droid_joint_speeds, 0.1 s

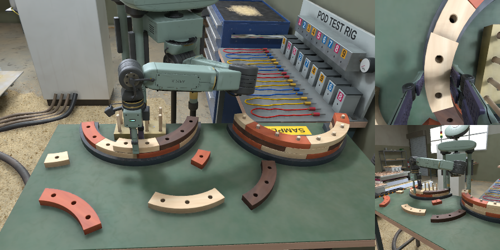R joints -15 100 76 115 74 98 11, 531 -299 48, -1 0 -100, -92 39 1, 46. Torso joints 587. Base. Camera 1244 -490 636, -72 38 -58, 44 90 4

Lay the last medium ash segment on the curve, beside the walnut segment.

[0.01, 0.00, 0.01, -0.01, 0.00, -0.01, -0.03, 0.70, 0.000, 0.000, 0.000, 0.00]
